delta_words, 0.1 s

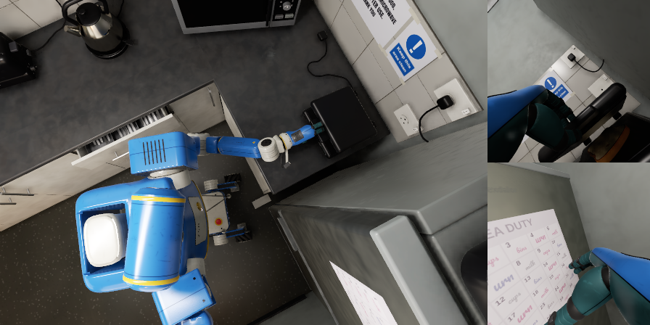R 203 667 -329, 69 47 55, 64 -6 -76, 96, tips 15 -12 123, 21 106 124, 4 106 125. L 294 1167 284, 71 61 36, -54 79 -27, 12, tips 16 -33 124, 21 -59 124, 4 -60 124. Base. Camera 1306, 0 99 13, 100 0 0

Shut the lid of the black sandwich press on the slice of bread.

R away 1 tipaway 0 L left 6 down 31 near 4 tipaway 2 tipright 3 close 12t500491497i500504499m500501499 B500500500
